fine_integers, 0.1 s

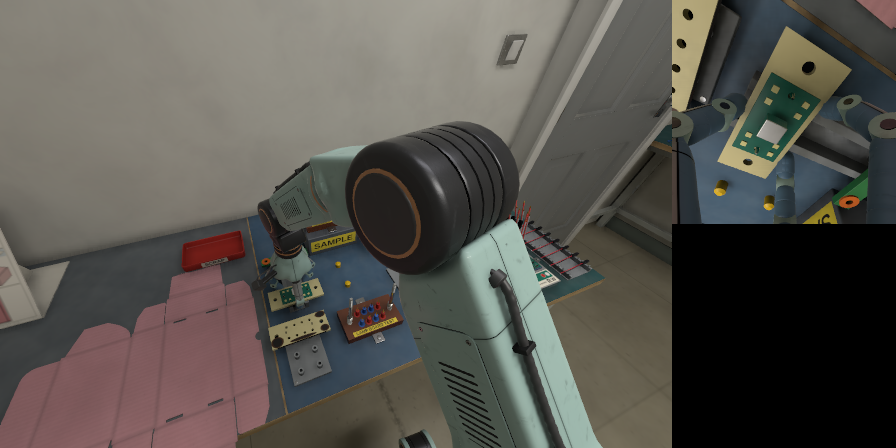R 475 141 30, 1 1 -100, 100 1 1, 65, tips 0 -43 147, 33 21 146, -33 21 146. Base. Camera 61 181 611, 70 -26 -66, -34 -94 0
47506,14142,2958,-22088,-22325,-142,6496,0,-4251,14695,3322,2114,14648,-3345,2110,14621,0,0,0

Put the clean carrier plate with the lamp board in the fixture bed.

47507,14142,3758,-22091,-22324,-144,5035,0,-3551,14495,3122,1514,14548,-3145,1510,14521,-6,6,-1
